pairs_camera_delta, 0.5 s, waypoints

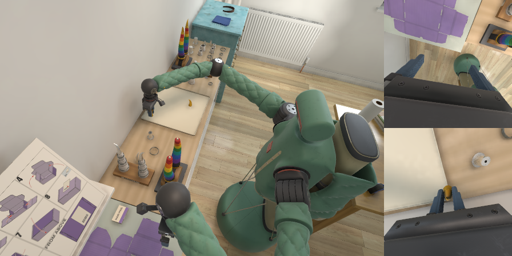R -249 -91 1341, -10 63 77, -31 72 -62, 21. L -68 311 714, -10 63 77, 23 -74 63, 110. Base. Camera 1102, 10 -63 -77

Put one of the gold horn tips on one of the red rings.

R: position x=+55 y=+56 z=-156 rotation rx=-3.4 ry=+19.7 rz=+23.8 grip=-21 | L: position x=-1 y=+0 z=+0 | base forward=+0 left=+0 turn_left=+0.0
